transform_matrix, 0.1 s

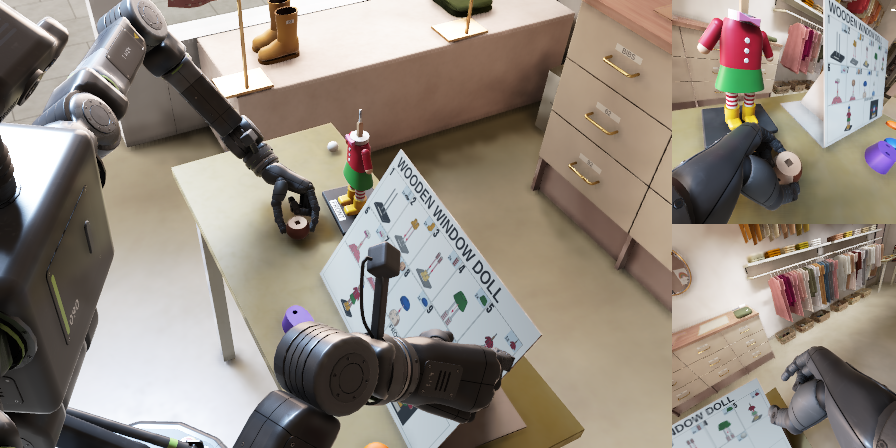R 570 -129 376, 28 70 -65, 93 -37 0, 24, tips 15 20 124, 15 74 125, 6 43 74, -10 40 66, -21 39 60. L 337 413 26, 9 -76 -64, -99 -12 0, 26, tips 15 -19 124, 15 -76 125, 6 -44 71, -10 -40 63, -21 -39 57. Base. Camera 424 -565 982, -1 72 -70, 100 2 1
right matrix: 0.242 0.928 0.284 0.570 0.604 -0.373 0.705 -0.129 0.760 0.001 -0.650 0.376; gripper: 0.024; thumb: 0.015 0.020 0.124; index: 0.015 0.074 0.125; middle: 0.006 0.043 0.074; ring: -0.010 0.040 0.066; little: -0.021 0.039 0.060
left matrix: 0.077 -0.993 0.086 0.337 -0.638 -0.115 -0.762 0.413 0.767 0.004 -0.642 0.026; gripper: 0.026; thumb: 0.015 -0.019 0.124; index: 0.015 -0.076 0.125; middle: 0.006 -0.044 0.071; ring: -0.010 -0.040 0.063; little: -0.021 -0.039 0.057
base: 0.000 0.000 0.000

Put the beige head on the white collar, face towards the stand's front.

right matrix: 0.242 0.928 0.284 0.570 0.603 -0.373 0.705 -0.129 0.760 0.000 -0.650 0.376; thumb: 0.015 0.019 0.124; middle: 0.006 0.044 0.074; little: -0.021 0.040 0.060
left matrix: 0.097 -0.989 0.114 0.338 -0.639 -0.150 -0.754 0.415 0.763 0.000 -0.647 0.047; gripper: 0.012; thumb: 0.016 -0.028 0.123; index: 0.016 -0.066 0.124; middle: 0.006 -0.044 0.069; ring: -0.010 -0.040 0.061; little: -0.020 -0.039 0.055
